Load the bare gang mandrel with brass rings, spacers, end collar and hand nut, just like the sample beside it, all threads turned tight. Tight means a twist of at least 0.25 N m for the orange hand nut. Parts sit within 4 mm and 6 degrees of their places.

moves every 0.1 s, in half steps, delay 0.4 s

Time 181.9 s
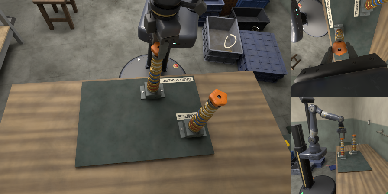C562 R514603345501600499509499400044e525512423

R499500502500608500500
R499500502500588500500
R499500502500564500500
R499500502500544500500
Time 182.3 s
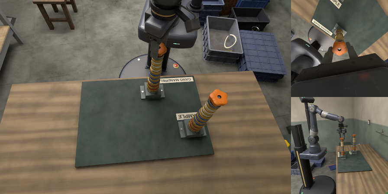C562 R514603345500600500432500426044e525512423

R499500502500528500510
hold
hold
R500500500500500500500
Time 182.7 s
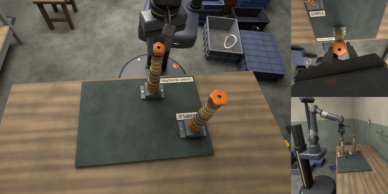C562 R514603345500600500403500477044e525512423

hold
hold
hold
R499498502500452500500
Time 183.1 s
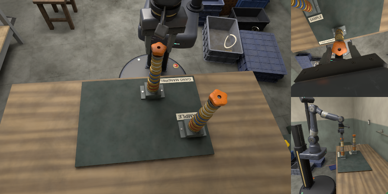C562 R514603345500600500401500486054e525512423

R499498502502404501500
R499500502502386501500
R499500502500386500500
R499500502501384498500
R499500502501384498500
